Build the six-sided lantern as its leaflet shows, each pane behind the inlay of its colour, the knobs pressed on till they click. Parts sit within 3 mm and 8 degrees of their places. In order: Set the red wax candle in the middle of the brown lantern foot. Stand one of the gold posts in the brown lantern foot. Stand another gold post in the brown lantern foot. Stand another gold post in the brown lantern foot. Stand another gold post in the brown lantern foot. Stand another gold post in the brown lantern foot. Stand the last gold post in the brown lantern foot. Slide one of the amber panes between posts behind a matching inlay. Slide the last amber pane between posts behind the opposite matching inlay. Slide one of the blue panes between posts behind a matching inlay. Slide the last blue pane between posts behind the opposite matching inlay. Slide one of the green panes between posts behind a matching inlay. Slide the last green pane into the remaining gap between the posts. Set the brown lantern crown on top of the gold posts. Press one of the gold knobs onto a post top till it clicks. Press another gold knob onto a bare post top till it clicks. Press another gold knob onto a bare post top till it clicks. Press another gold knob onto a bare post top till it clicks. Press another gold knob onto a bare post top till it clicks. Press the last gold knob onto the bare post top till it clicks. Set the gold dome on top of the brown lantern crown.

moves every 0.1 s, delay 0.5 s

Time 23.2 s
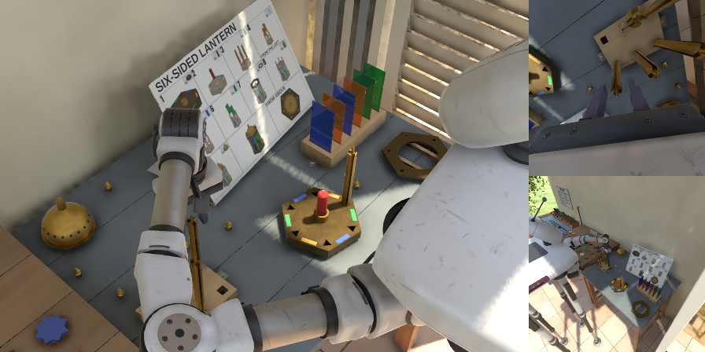C546 R467744449500600500417500445036e472693360

hold
R500500500
hold
hold
hold
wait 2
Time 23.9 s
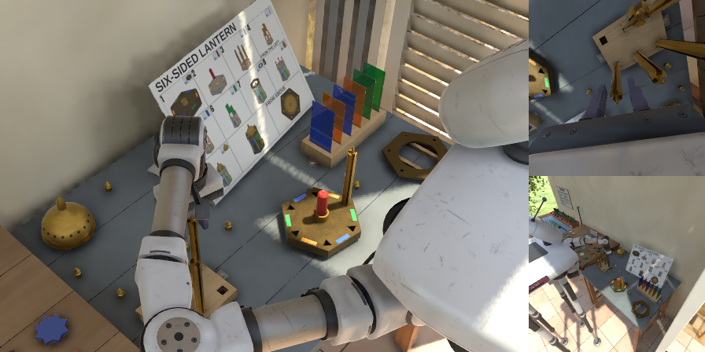C546 R467745449500600500417500445036e472694360

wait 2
R500488500
R501476502500499500500
R509472508500496500500
R519475515500494500500
R529480523500492500500
R537485530500490500500
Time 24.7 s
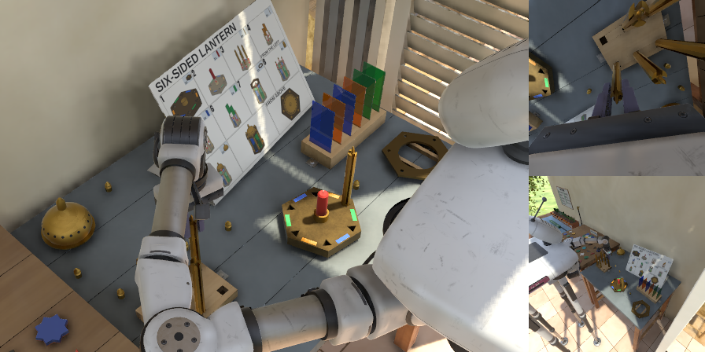C546 R467745449500600500417500445018e472693360

R542490534500489500500
R543493534500489500500
R542495534500489499500
R542497534501489499500
R542499534501490500500
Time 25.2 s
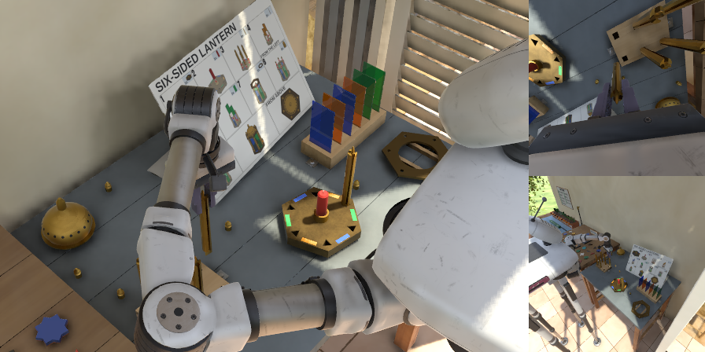C546 R479732458500600500424500435018e470684370

R543500534500490500500
R543502534500489500500
R542505534501489500500
R540509532501490499500
R537513530501490499500
